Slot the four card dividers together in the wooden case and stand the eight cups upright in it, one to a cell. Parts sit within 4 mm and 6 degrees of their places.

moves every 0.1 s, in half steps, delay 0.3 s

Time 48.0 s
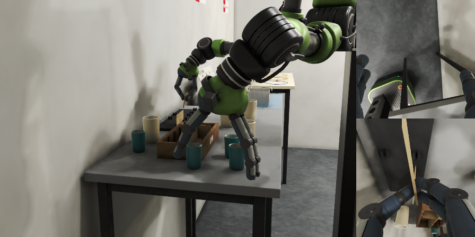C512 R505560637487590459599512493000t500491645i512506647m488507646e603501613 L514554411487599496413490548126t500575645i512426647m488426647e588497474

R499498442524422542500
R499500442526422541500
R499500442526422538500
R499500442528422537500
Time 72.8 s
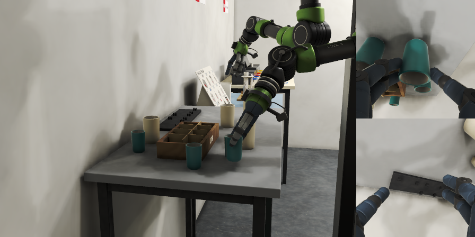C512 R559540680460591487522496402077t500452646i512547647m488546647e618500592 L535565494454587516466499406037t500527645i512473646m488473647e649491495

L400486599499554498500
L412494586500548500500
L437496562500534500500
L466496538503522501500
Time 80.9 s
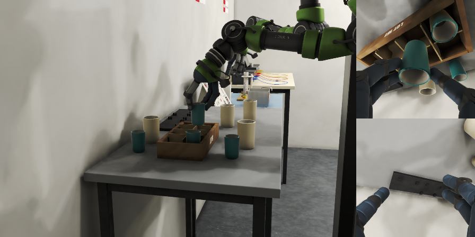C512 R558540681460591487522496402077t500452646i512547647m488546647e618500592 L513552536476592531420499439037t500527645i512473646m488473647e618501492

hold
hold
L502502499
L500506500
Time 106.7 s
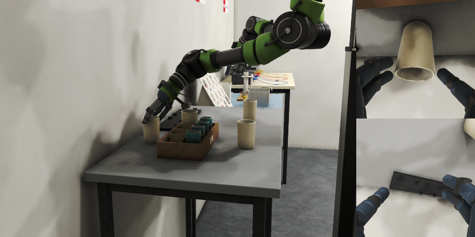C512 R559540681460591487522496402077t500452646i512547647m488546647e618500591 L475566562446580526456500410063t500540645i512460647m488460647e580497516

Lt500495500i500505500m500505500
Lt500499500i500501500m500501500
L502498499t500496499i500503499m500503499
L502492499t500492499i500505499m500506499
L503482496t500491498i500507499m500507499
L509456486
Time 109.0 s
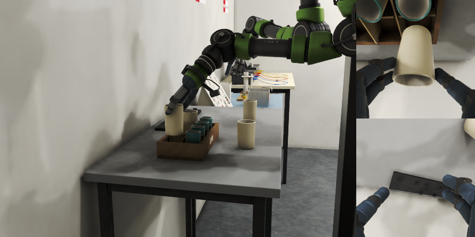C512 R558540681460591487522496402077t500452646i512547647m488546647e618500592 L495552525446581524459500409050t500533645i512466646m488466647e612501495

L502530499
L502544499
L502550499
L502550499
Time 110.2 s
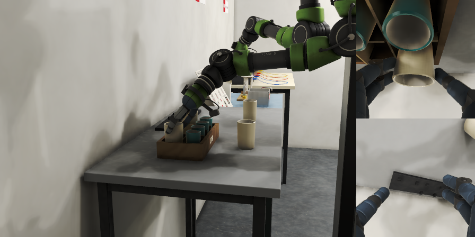C512 R558540681460591487522496402077t500452646i512547647m488546647e618500592 L494566525446581524459500409050t500533645i512466646m488466647e610502496

L504498500
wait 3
L502498499500496500500t500494499i500506499m500506499
L502498499500494500500t500498500i500502500m500502500
Lt500501500i500499500m500499500
Lt500502500i500498500m500498500
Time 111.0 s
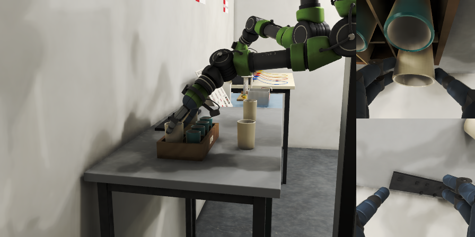C512 R558540681460591487522496402077t500452646i512547647m488546647e618500592 L495566525446581524459500409050t500533645i512466646m488466647e610502496

L503492501t500503500i500496500m500496500
L503484501t500504500i500495500m500496500
L504462503503500501500t500512500i500489500m500489500
L508446507504498500500
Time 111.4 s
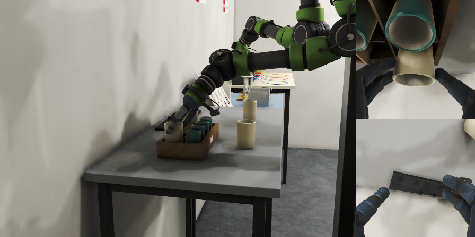C512 R558540681460591487522496402077t500452646i512547647m488546647e618500592 L495566525446581523461500408054t500536645i512464647m488464647e609502496

L522438525514494497500
L538446548523488493500
L557464576536482486500
L571482598544476480500
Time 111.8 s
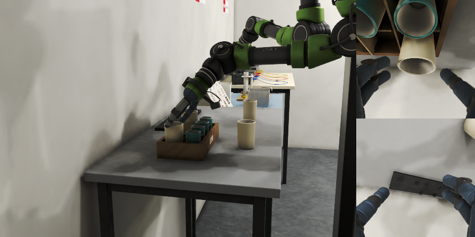C512 R558540681460591487522496402077t500452646i512547647m488546647e618500592 L495559526446581524462502407074t500546645i512454647m488454647e611502496

L581494613550472474500
L586498618550470470500
L587500620548470466500
L587500620544470464500
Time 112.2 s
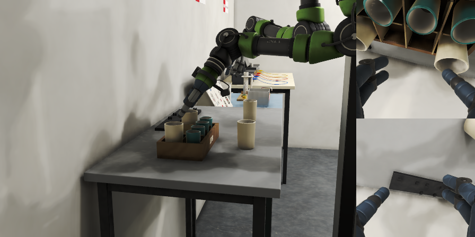C512 R559540681460591487522496402077t500452646i512547647m488546647e618500592 L505553540449579535474524406077t500548645i512453647m488453647e613501494

L585500620540470459500
L585500620538470456500
L585498620534470453500
L585500620532470449500
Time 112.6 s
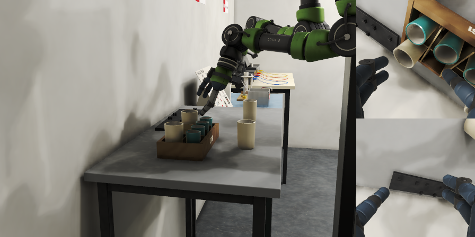C512 R559540681460591487522496402077t500452646i512547647m488546647e618500592 L520553561456576547499553415077t500548645i512453647m488453647e611501493

L586498622529470447500
L585500620525470444500
L585500620520468442500
L585504620516468440500
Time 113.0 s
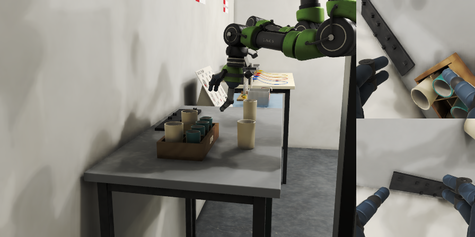C512 R559540681460591487522496402077t500452646i512547647m488546647e618500592 L535553583467576556531564430077t500548645i512453647m488453647e605502498

L586510622513468437500
L583516621509470435500
L583518621504470430500
L580520619500470430500
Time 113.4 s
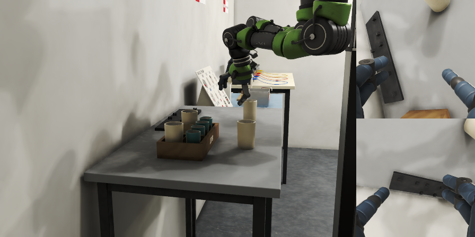C512 R559540681460591487522496402077t500452646i512547647m488546647e618500592 L550554605483578560564555447077t500548645i512453647m488453647e598501508

L575518610493472434500
L564516593490476442500
L545510565492482459500
L526506538496490475500
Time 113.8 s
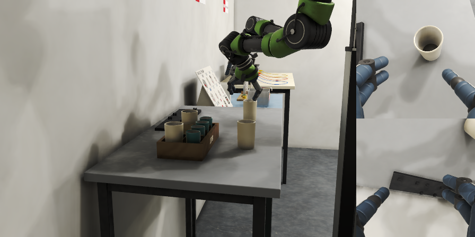C512 R559540681460591487522496402077t500452646i512547647m488546647e618500592 L565557626504580560589525462077t500548645i512453647m488453647e591497523

L513502516
L505500504500498496500
hold
hold
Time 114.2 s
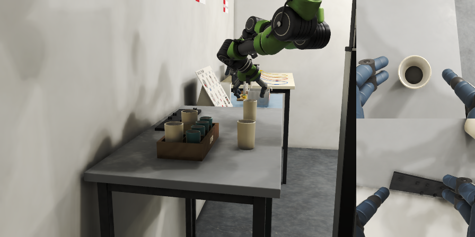C512 R558541681460591487522496402077t500452646i512547647m488546647e618500591 L573559637517580557595501470077t500548645i512453647m488453647e585492536

hold
hold
hold
L502504499t500494500i500505500m500505500
L502514499
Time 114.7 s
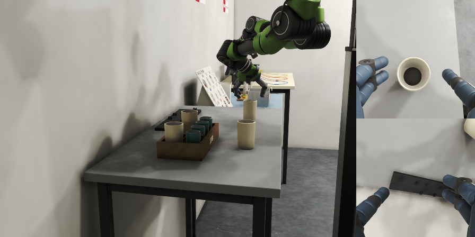C512 R559540681460591487522496402077t500452646i512547647m488546647e618500591 L573559638518580557596500471077t500548645i512453647m488453647e585491537

L502532499i500505500
L502544499t500495500i500505500m500505500
L502542499t500495500i500505500m500505500
L501530497t500495500i500505500m500505500
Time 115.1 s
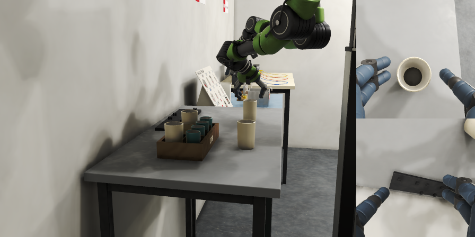C512 R559540681460591487522496402077t500452646i512547647m488546647e618500591 L573560638518580557596500471070t500544645i512456647m488456647e584491538

L501516497t500495500i500505500m500505500
Lt500495500i500505500m500505500
Lt500495500i500505500m500505500
Lt500501500i500505500m500505500
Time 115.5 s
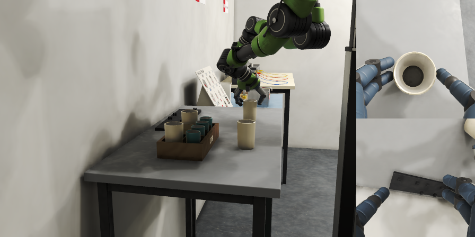C512 R558541681460591487522496402077t500452646i512547647m488546647e618500591 L573568638518580557596500471060t500538645i512461647m488461647e583489541

Lt500499500i500501500m500502500
Lt500495499i500503499m500503499
L504494498t500490498i500504499m500505499
L503488496t500490498i500506499m500506499
L499470494i500507499m500507499
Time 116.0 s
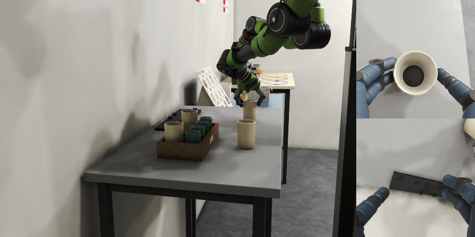C512 R559540681460591487522496402077t500452646i512547647m488546647e618500591 L573568638518580557596500471053t500536645i512466647m488466647e583488541

L491452487500496500500
L475428470500492500500
L462414448500486500500
L442402427500480500500
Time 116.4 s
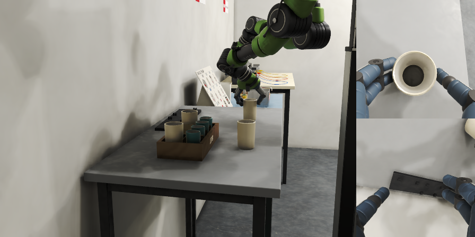C512 R558541681460591487522496402077t500452646i512547647m488546647e618500591 L573567638518580557596500471051t500534645i512466646m488465647e583489540

L428402409500474500500
L419408400501472502500
L418420398501470502500
L418442398500470500500
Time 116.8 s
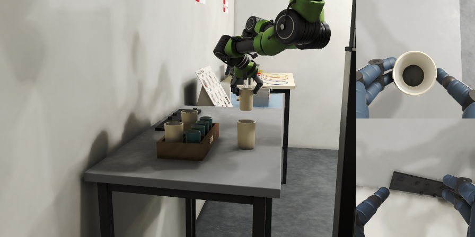C512 R559541681460591487522496402077t500452646i512547647m488546647e618500591 L568555632514580558597500476051t500534645i512466646m488465647e586495529

L418462398500470500500
L417480397500470500500
L417492397500470500500
L415498397500470500500
